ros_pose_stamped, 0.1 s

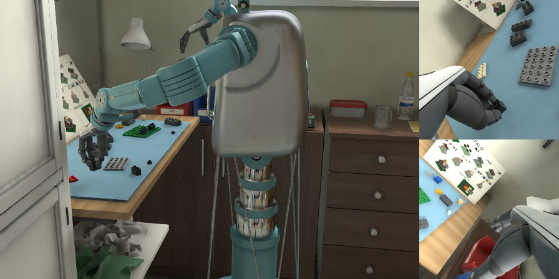R 300 -467 284, 0 0 -100, 100 0 0, 96, tips 15 -12 123, 21 106 124, 4 106 125. L 441 323 62, -1 0 -100, -89 46 1, 10, tips 15 -34 124, 21 -59 125, 4 -59 125. Base. Camera -113 1632 557, 16 -94 -29, -99 -17 0
right_pose: {position: {x: 0.2999, y: -0.4674, z: 0.2844}, orientation: {x: 0.707, y: 0.707, z: 0.000, w: 0.000}}
right_gripper: {position: 0.0960}
right_thumb: {thumb_x: 0.0150, thumb_y: -0.0120, thumb_z: 0.1231}
right_index: {index_x: 0.0212, index_y: 0.1056, index_z: 0.1243}
right_middle: {middle_x: 0.0040, middle_y: 0.1063, middle_z: 0.1253}
left_pose: {position: {x: 0.4409, y: 0.3233, z: 0.0623}, orientation: {x: 0.521, y: -0.854, z: -0.004, w: 0.001}}
left_gripper: {position: 0.0105}
left_thumb: {thumb_x: 0.0152, thumb_y: -0.0337, thumb_z: 0.1237}
left_index: {index_x: 0.0209, index_y: -0.0591, index_z: 0.1251}
left_middle: {middle_x: 0.0041, middle_y: -0.0593, middle_z: 0.1251}
base: {forward: 0.0000, left: 0.0000, turn_left: 0.000}

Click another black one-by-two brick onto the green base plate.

right_pose: {position: {x: 0.3001, y: -0.4677, z: 0.2842}, orientation: {x: 0.707, y: 0.707, z: 0.000, w: 0.000}}
left_pose: {position: {x: 0.4469, y: 0.2598, z: 0.0795}, orientation: {x: 0.535, y: -0.845, z: -0.004, w: 0.002}}
left_gripper: {position: 0.0000}
left_thumb: {thumb_x: 0.0170, thumb_y: -0.0495, thumb_z: 0.1183}
left_index: {index_x: 0.0203, index_y: -0.0482, index_z: 0.1212}
left_middle: {middle_x: 0.0041, middle_y: -0.0542, middle_z: 0.1229}
